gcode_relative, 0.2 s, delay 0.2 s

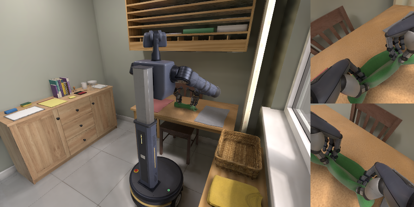R 563 -83 100, -26 18 -95, 94 28 -21, 7, tips 16 32 125, 22 53 126, 4 55 125, -13 47 122, -28 49 110. L 554 50 100, -22 -23 -95, -98 7 21, 8, tips 17 -30 125, 21 -54 126, 4 -53 126, -13 -48 122, -28 -49 110. Base. Camera -924 -710 788, 74 55 -39, 59 -81 -3

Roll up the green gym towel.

T1 G91 G1 X13.1 Y1.3 Z-1.4 A-0.5 B5.3 C0.0 S0.0
T2 G91 G1 X13.8 Y0.4 Z-1.9 A-0.8 B5.5 C-0.1 S0.5
